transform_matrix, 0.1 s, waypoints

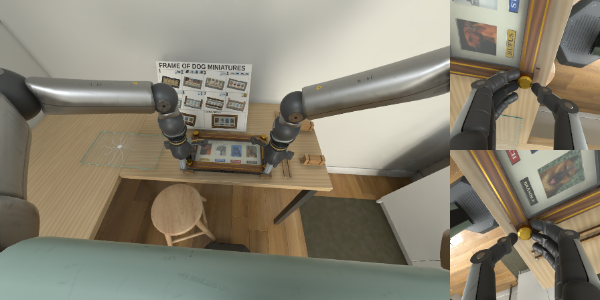R 475 -144 55, 2 1 -100, 93 -37 1, 23, tips 0 -22 145, 23 19 146, 0 19 147, -23 20 146. L 476 186 56, 3 0 -100, -100 -9 -3, 21, tips 0 20 145, 23 -18 146, 0 -19 147, -23 -18 146. Base. Head 4 54. Camera 128 5 645, 58 4 -82, 7 -100 0
right matrix: 0.374 0.927 0.016 0.475 0.928 -0.374 0.005 -0.144 0.011 0.013 -1.000 0.055; gripper: 0.023; thumb: 0.000 -0.022 0.145; index: 0.023 0.019 0.146; middle: 0.000 0.019 0.147; ring: -0.023 0.020 0.146
left matrix: 0.094 -0.995 0.031 0.476 -0.996 -0.094 0.000 0.186 0.003 -0.031 -1.000 0.056; gripper: 0.021; thumb: 0.000 0.020 0.145; index: 0.023 -0.018 0.146; middle: 0.000 -0.019 0.147; ring: -0.023 -0.018 0.146
base: 0.000 0.000 0.000
head: 0.070 0.951

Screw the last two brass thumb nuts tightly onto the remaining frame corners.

right matrix: 0.390 0.921 0.015 0.475 0.921 -0.390 0.005 -0.144 0.011 0.012 -1.000 0.056; gripper: 0.016; thumb: 0.000 -0.017 0.145; index: 0.023 0.014 0.146; middle: 0.000 0.018 0.146; ring: -0.023 0.017 0.146
left matrix: 0.076 -0.997 0.030 0.477 -0.997 -0.076 0.000 0.186 0.003 -0.030 -1.000 0.057; gripper: 0.018; thumb: 0.000 0.019 0.145; index: 0.023 -0.019 0.146; middle: 0.000 -0.018 0.147; ring: -0.023 -0.018 0.147
head: 0.052 0.944
